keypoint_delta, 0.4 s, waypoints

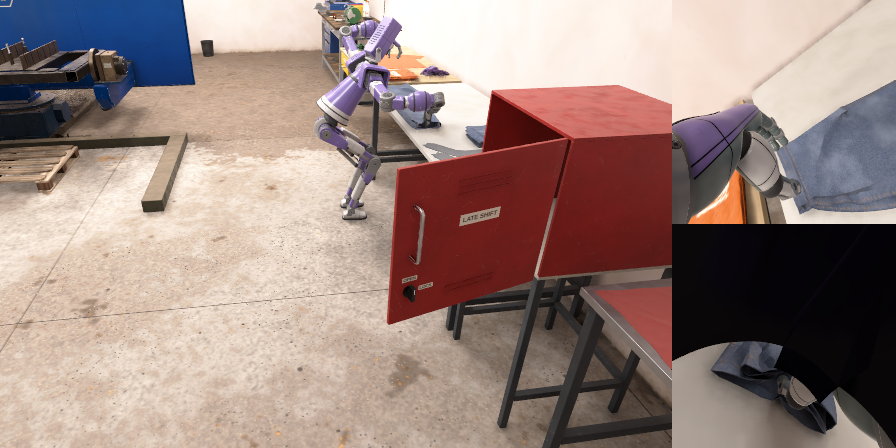R 554 926 2835, -1 100 7, -14 -7 99, 0, tips 18 49 116, 21 62 123, 4 63 123, -12 66 122. L 432 690 3727, -10 99 -2, -98 -11 -14, 52, tips 14 -13 124, 21 -80 126, 4 -80 125, -13 -80 122. Base. Camera 1742, 0 50 87, 100 0 0

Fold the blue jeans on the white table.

R500504503500500488497499509t498485507i500499501m500500502r500497499 L500500500496499499505500500t500500500i500500500m500500500r500500500 B500500500
